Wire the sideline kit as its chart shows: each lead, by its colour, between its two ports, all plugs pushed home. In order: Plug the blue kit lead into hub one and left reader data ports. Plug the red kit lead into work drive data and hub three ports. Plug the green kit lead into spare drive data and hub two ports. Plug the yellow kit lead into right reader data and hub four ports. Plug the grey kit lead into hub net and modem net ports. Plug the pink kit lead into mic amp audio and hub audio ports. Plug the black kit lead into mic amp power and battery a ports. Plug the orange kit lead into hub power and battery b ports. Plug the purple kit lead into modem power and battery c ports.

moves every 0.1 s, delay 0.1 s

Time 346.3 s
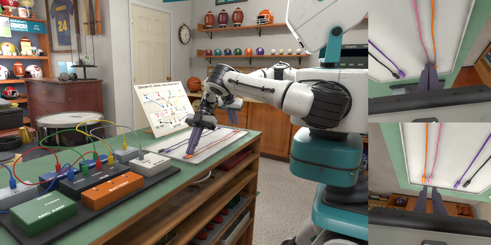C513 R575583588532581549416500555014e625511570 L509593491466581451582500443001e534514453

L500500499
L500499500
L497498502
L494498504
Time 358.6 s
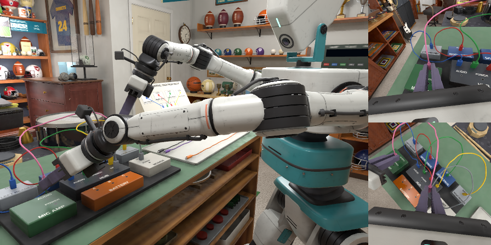C513 R451551432455589497494500600009e518495501 L419573388422558523528500596009e541519348

L501502500
L501504500
L501505500
L500505500
L500505500
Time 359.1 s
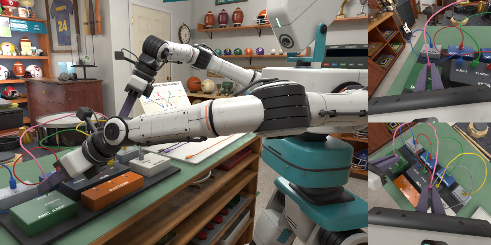C513 R451551432455589497494500600009e518495501 L419575388422558523528500596009e541519348

L500505500
L500505500
L500505500
L500506500
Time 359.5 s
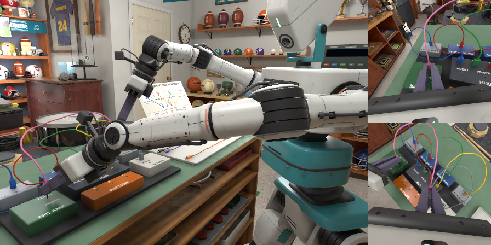C513 R452551432455589497494500600009e518495501 L419577388422558523528500596009e540521348

L501507499
L501507499
R500501500 L501509499
L501508499
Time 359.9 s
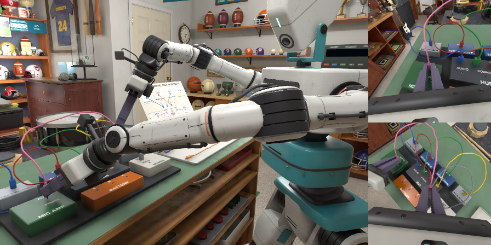C513 R452551432454589497494500600009e518495501 L419579388421557523528500596009e540522348

L501510499
L501512499
L501513499
L501514499
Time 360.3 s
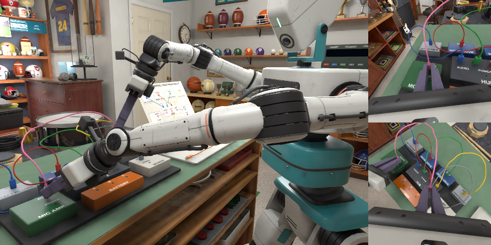C513 R452551433454589497494500600009e518495501 L419579388421556524528500596009e540522348

hold
hold
L501504499
L501500500499500498515
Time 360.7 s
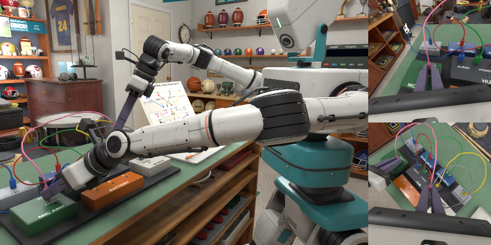C513 R452551433454589497494500600009e518495501 L419580388421556524528500596009e540523348

L501499500
hold
hold
L501497499
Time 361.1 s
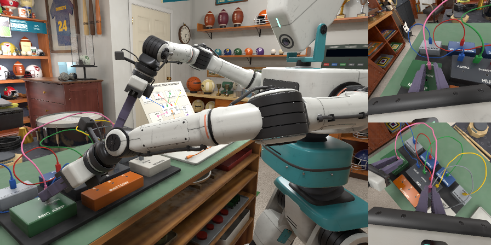C513 R452551432455589497494500600009e518495501 L419580388422558523528500596024e540522348

L506492497
L513484496
L518473494
R499500498500500501500 L521466493500501499500
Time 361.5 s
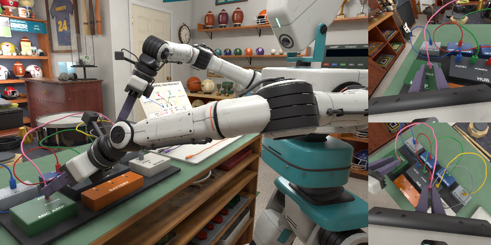C513 R452551432455589497493500600009e518495501 L423575387422558523528500596024e542519345

R490504488500500506500 L524463491499503496500
R481508476500500511500 L527465489497507493500
R474511466500500515500 L533473486495512489500
R470512461499500518500 L538482483494515486500
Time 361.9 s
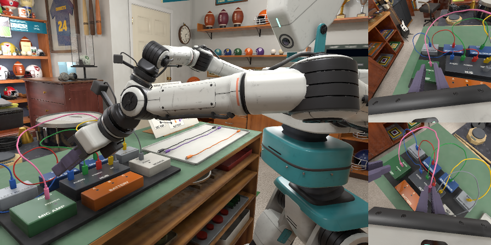C513 R445554423443582497494500600009e518498492 L436559382430566527537501593024e552509334

R471516464499500518500 L541486482493518484500
R475520471499500517500 L543488482491519484500
R482526482499499514500 L543488483490519485500
R488531491499499511500 L543488482489519485500
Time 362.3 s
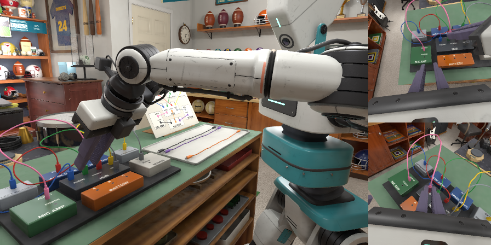C513 R434563411425566496494499600009e518506480 L454553374454583533560501580024e557506331

R492532496499499509500 L542488481488519485500
R494527498499500507500 L542488481487518486500e502483507
R497515500 L543488481486518488500e504482505
L543488481485519489500e504484504
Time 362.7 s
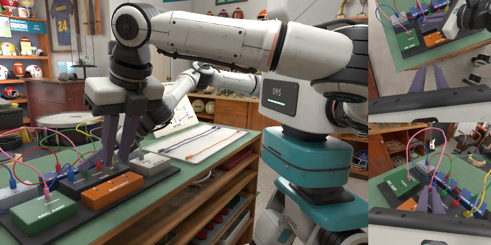C513 R432574410419559495494500600009e517512479 L470549367477594527577501564024e557501332

L543488481485519489500e506485503
L542489481484518490500
R500500500 L537490483485516492500
L530492486488513494500
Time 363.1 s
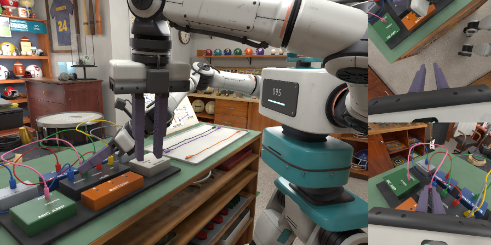C513 R432574410419559495494500600009e517513478 L488544359495600508591501542024e561495332

L518495492493508496500
hold
L500500500
hold
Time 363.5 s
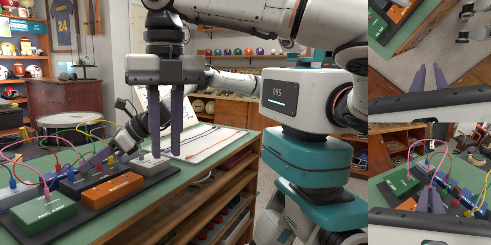C513 R432574410419559495494500600009e517513478 L495542356500600500595500533024e563492332

hold
hold
hold
hold
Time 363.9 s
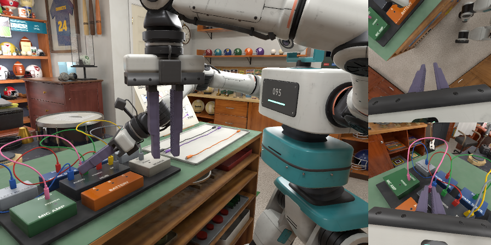C513 R432574410419559495494500600009e517513478 L495542356500600500595500533024e563492332

hold
hold
hold
R500501500
R499503500
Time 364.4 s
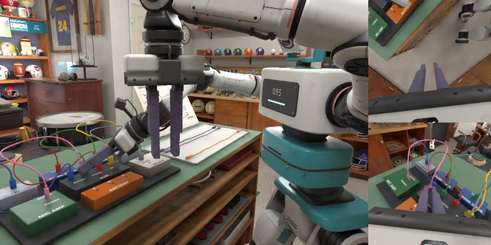C513 R432574410419559495494500600009e517513478 L495542356500600500595500533024e563492332

R499505500e501500497
R500506500
R500505500
R500505500
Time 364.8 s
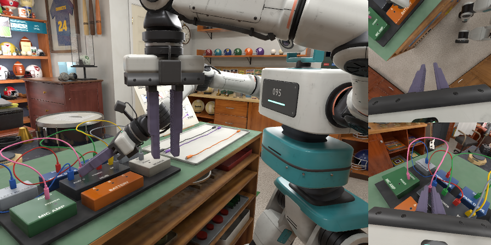C513 R432576410419559495494500600009e517513478 L495542356500600500595500533024e563492332

R500505500
R500505500
R500506500
R500507501501500500500
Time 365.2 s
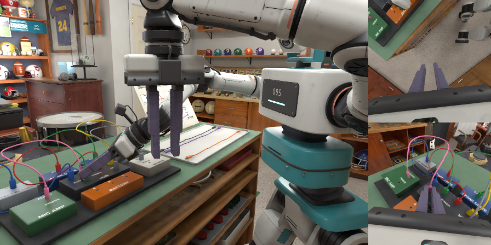C513 R432578410419559495494500600009e517514477 L495542356500600500595500533024e563492332

R500507501
R500508501
R500508501
R500510501
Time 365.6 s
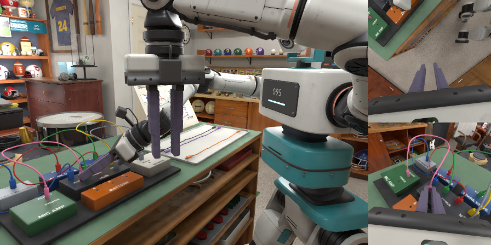C513 R432579410419558495493500600009e517515477 L495542356500600500595500532024e563492332

R500511501
R500513501
R500511501
R500510501
